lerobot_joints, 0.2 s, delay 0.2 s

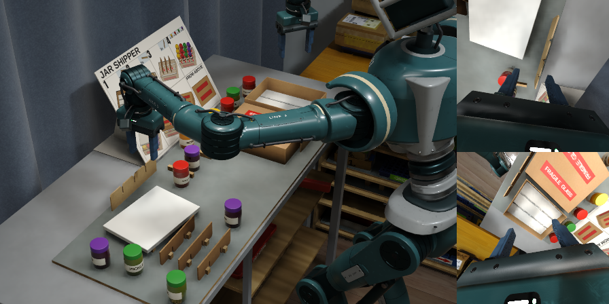R joints 116 19 -100 90 -66 89 -91, 450 -41 236, 1 0 -100, 35 94 0, 75. L joints 99 70 -97 75 93 -92 -68, 476 502 133, 0 -1 -100, 96 29 0, 54. Torso joints 358. Base. Camera -685 1322 1120, 59 -57 -58, -70 -72 0
{"right_j1.pos": 115.7, "right_j2.pos": 19.3, "right_j3.pos": -99.8, "right_j4.pos": 89.9, "right_j5.pos": -66.3, "right_j6.pos": 89.3, "right_j7.pos": -91.0, "right_grip.pos": 69, "left_j1.pos": 98.8, "left_j2.pos": 69.6, "left_j3.pos": -97.1, "left_j4.pos": 75.2, "left_j5.pos": 93.2, "left_j6.pos": -92.0, "left_j7.pos": -67.7, "left_grip.pos": 49, "t1.pos": 357.9, "forward.pos": 0.0, "left.pos": 0.0, "turn_left.pos": 0.0}

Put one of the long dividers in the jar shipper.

{"right_j1.pos": 115.7, "right_j2.pos": 21.4, "right_j3.pos": -104.1, "right_j4.pos": 100.7, "right_j5.pos": -67.3, "right_j6.pos": 81.9, "right_j7.pos": -67.8, "right_grip.pos": 49, "left_j1.pos": 94.4, "left_j2.pos": 65.9, "left_j3.pos": -97.4, "left_j4.pos": 64.9, "left_j5.pos": 93.3, "left_j6.pos": -87.3, "left_j7.pos": -74.3, "left_grip.pos": 13, "t1.pos": 358.5, "forward.pos": -0.1, "left.pos": 0.0, "turn_left.pos": 0.0}
